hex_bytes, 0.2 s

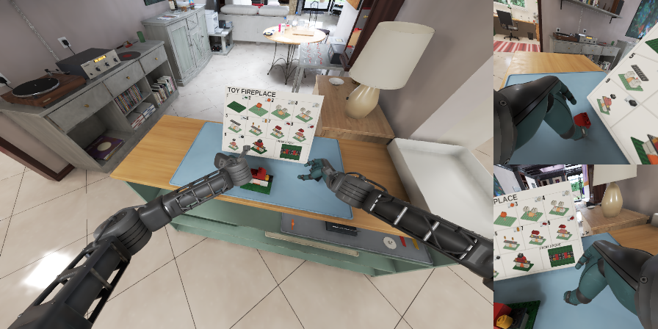R 229 526 391, -57 73 38, 54 -1 84, 35, tips 15 12 124, 15 81 125, 6 43 74, -10 40 66. L -75 567 490, 23 72 65, 95 -1 -33, 34, tips 15 -13 124, 15 -81 125, 6 -43 74, -10 -40 66. Base. Camera 617, 0 78 63, 100 0 0

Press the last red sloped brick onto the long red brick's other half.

65593C73A71E7F6912A14800800800800800800800800800800800800800800800800800800A3C800800800800800800800800800800800800800800800
